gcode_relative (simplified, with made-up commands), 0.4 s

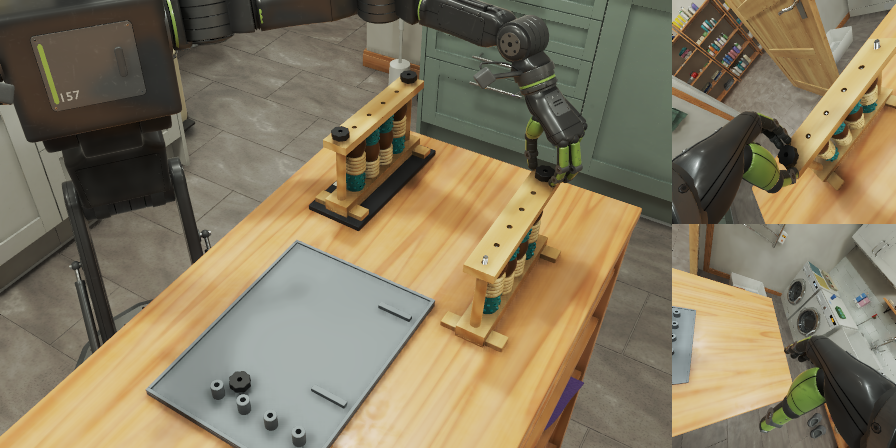R 579 -179 342, 0 0 -100, 100 0 0, 96, tips 15 -12 123, 21 106 124, 4 106 125, -13 107 122, -28 104 102. L 486 682 181, 0 0 -100, -96 -28 0, 37, tips 15 -21 125, 24 -72 125, 6 -72 125, -10 -43 56, -22 -41 51. Base. Camera 1302 27 938, -71 24 -66, 34 94 -2

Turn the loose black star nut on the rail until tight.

T2 G91 G1 X-0.1 Y-0.3 Z0.5 A0.4 B0.0 C35.0 S43.7
T2 M100 (thumb) -0.1 -1.6 0.0
T2 M100 (ring) 0.1 -0.5 3.0
T2 M100 (little) -0.7 0.5 2.7
